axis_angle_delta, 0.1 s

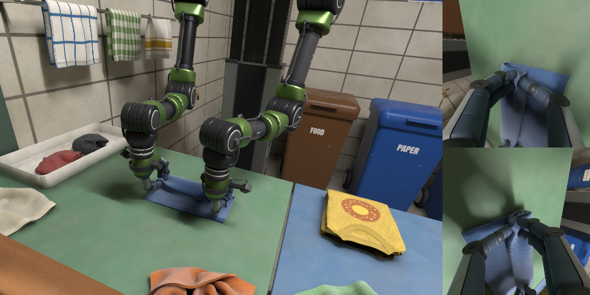R 451 -119 838, -60 0 -80, -80 0 60, 7, tips 0 -15 145, 12 10 147, -12 9 147. L 447 92 836, -60 0 -80, 80 0 -60, 5, tips 0 15 145, 12 -7 146, -12 -8 146. Base. Camera 1011 264 1273, -86 -29 -43, -36 93 8

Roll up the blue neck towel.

right position: 0.6 0.0 -0.1; rotation: 0.01 -1.00 0.00 9.0; gripper: 1.8; thumb: 0.0 -0.3 0.1; index: 0.0 0.8 0.0; middle: 0.0 1.0 0.0
left position: 0.6 0.1 -0.1; rotation: 0.01 -1.00 0.00 9.3; gripper: 1.8; thumb: 0.0 0.3 0.1; index: 0.0 -1.0 -0.1; middle: 0.0 -1.1 0.1
base: 0.0 0.0 0.0
